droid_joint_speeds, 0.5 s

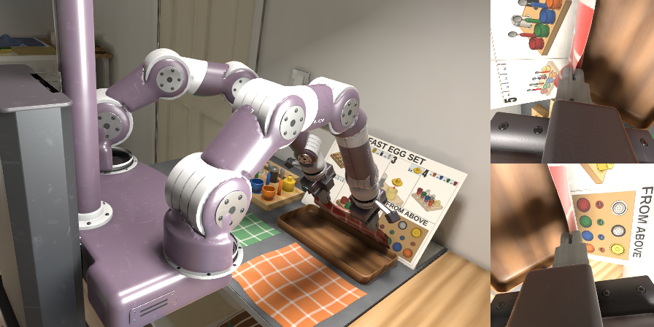R joints -2 44 36 62 -20 4 -68, 654 -171 905, 56 0 -83, 83 1 56, 2. L joints -22 51 32 52 -46 17 -27, 653 -2 905, 57 0 -82, -82 0 -57, 2. Torso joints 752. Base. Camera -264 -609 1474, 62 66 -42, 76 -64 11

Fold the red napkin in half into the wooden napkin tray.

[0.00, -0.16, 0.44, -0.20, -0.19, -0.03, 0.19, 0.98, -0.02, -0.09, 0.23, -0.01, -0.16, -0.07, 0.21, 0.98, 0.000, 0.000, 0.000, 0.000]
